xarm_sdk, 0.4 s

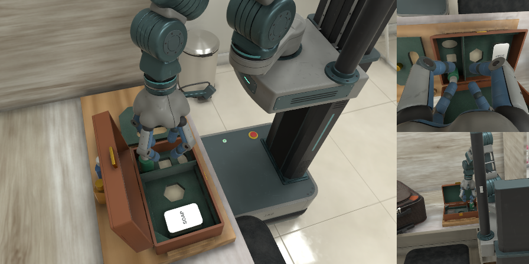R 445 264 149, 5 13 -99, 71 69 13, 45, tips 0 -34 156, 31 0 155, 0 30 155, -31 0 155. Base. Camera 503 662 698, -21 -59 -78, -96 27 5
arm.set_servo_cartesian([445.4, 264.2, 148.5, 172.8, -3.6, 134.7])
arm.set_gripper_position(239)
arm.move_thumb(0.0, -34.3, 155.6)
arm.move_index(31.0, 0.0, 155.0)
arm.move_middle(0.0, 29.8, 155.2)
arm.move_ring(-31.4, 0.0, 155.1)
base.move(0.0, 0.0, 0.0)

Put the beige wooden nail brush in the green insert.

arm.set_servo_cartesian([460.7, 164.0, 147.2, 175.8, -2.3, 131.7])
arm.set_gripper_position(299)
arm.move_thumb(0.0, -37.8, 157.5)
arm.move_index(38.0, 0.0, 157.9)
arm.move_middle(0.0, 37.8, 158.2)
arm.move_ring(-37.4, 0.0, 158.1)
base.move(0.1, 0.0, 0.0)
